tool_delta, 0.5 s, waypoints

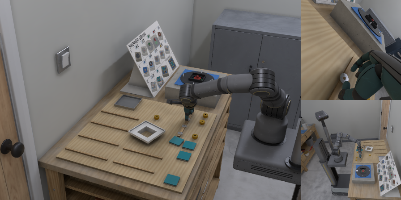R 190 918 1426, 1 100 2, 36 -2 93, 16, tips 14 20 91, 14 59 91, 5 37 63. Base. Camera 947, 1 50 86, 100 -2 0

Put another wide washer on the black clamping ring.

R501501505500500500501t500500500i500500500m500500499 B500500500
